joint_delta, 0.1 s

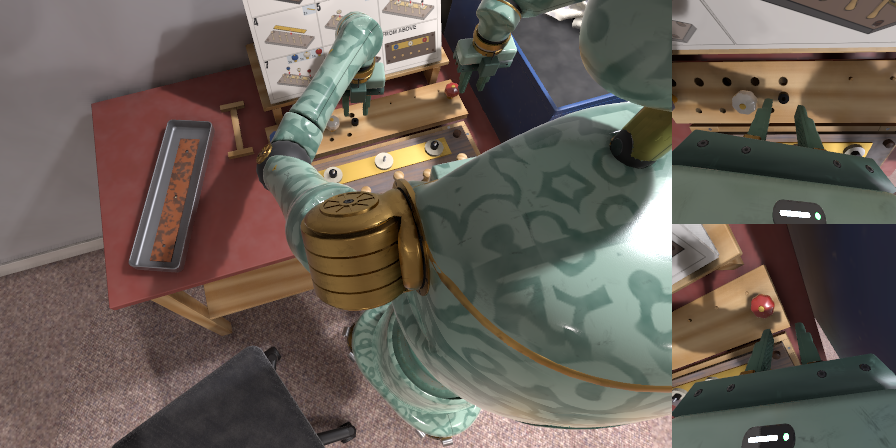R joints 101 22 -127 87 -99 64 -131, 498 -141 90, 0 1 -100, -10 -100 -1, 32. L joints 51 16 -50 79 87 -126 78, 510 126 70, -1 1 -100, -17 -99 -1, 32. Torso joints 368. Base. Camera -84 284 865, 38 -6 -92, -22 -98 -3

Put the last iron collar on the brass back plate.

R501500499502498500503500 L499501500502498501501500 B500500500
